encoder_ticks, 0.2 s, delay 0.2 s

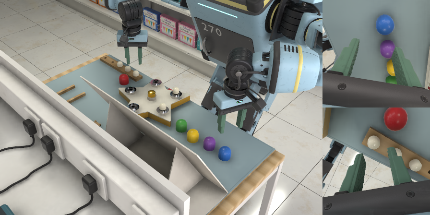R joints 141 56 -122 136 -87 72 33, 355 -231 88, 0 1 -100, 68 -73 -1, 35. L joints 126 61 -99 120 94 -87 -54, 432 283 118, 0 0 -100, 92 -39 1, 51. Torso joints 416. Base. Camera 1117 694 809, -55 -56 -62, -71 71 -1
3657,2680,664,3599,1059,2871,2429,35,3485,2744,916,3415,3120,1058,1429,51,416,0,0,2048

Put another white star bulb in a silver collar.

3649,2883,659,3586,1014,2947,1926,35,3487,2745,917,3414,3121,1056,1427,51,415,0,0,2048
